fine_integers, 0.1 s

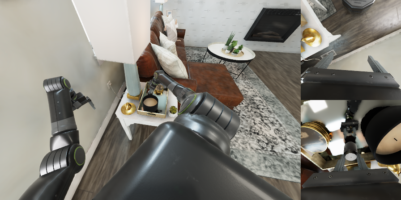R 543 -563 707, 32 12 -94, -34 94 0, 36. L 598 -47 871, 0 0 -100, 0 100 0, 110. Camera 107 -62 1354, 43 -49 -76, -75 -66 0
54288,-56310,70685,-4797,27553,839,3640,59750,-4722,87150,15,-31391,-27,11000

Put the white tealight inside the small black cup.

54253,-56397,70635,-4918,27542,879,4840,59741,-4737,87144,12,-31401,-9,11000
